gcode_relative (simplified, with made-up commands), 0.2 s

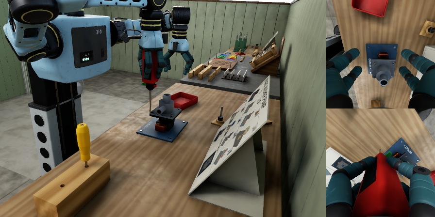R 422 -91 1126, 0 4 -100, -71 71 2, 17, tips 19 -16 129, 19 17 130, -19 18 130, -19 -17 130. L 401 204 1073, 0 1 -100, 100 0 0, 69, tips 19 42 127, 19 -43 129, -19 -43 129, -19 43 129. Base. Camera 758 -763 1326, -36 85 -39, 91 41 5

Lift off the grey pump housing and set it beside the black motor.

T1 G91 G1 X-10.6 Y-46.0 Z-1.4 A0.0 B0.0 C0.0 S1.9
T2 G91 G1 X2.9 Y-39.4 Z-13.1 A0.0 B0.0 C0.0 S59.8
T2 M100 (thumb) 0.0 -1.5 -1.4
T2 M100 (index) 0.0 1.0 -0.8
T2 M100 (middle) 0.0 1.0 -0.8
T2 M100 (ring) 0.0 -1.0 -0.8
